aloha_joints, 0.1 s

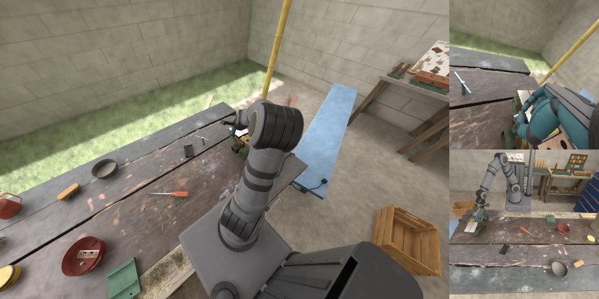R joints 73 19 33 117 -6 13 16, 423 -275 982, 14 22 -97, 64 -76 -8, 2, tips 14 27 90, 15 48 92, 5 37 56. Torso joints 593. Base. Head -38 52. Camera -1 111 1559, 49 -39 -78, -62 -78 0
[1.274, 0.328, 0.570, 2.043, -0.101, 0.222, 0.275, 0.03, 0.014, 0.027, 0.090, 0.015, 0.048, 0.092, 0.005, 0.037, 0.056, 0.593, 0.000, 0.000, 0.000, -0.669, 0.899]

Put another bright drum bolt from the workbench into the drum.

[1.608, 0.479, 0.855, 1.971, -0.021, 0.299, -0.071, 0.00, 0.015, 0.030, 0.089, 0.016, 0.045, 0.091, 0.005, 0.037, 0.056, 0.593, 0.000, 0.000, 0.000, -0.667, 0.899]
